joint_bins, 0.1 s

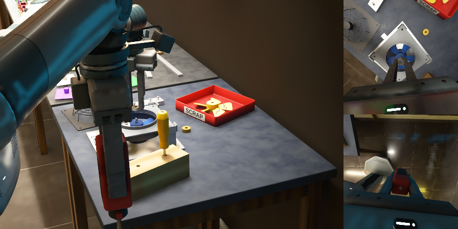R joints 150 63 -111 126 -50 102 -128, 367 -332 357, 1 0 -100, 17 -99 0, 42. L joints 92 89 -85 131 95 -96 116, 384 466 119, 0 0 -100, 96 -28 0, 22. Torso joints 604. Base. Camera 422 -1021 777, 4 91 -42, 100 -6 -3

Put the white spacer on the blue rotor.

128 128 128 128 128 128 128 62 127 128 127 128 127 130 128 0 128 128 128 128
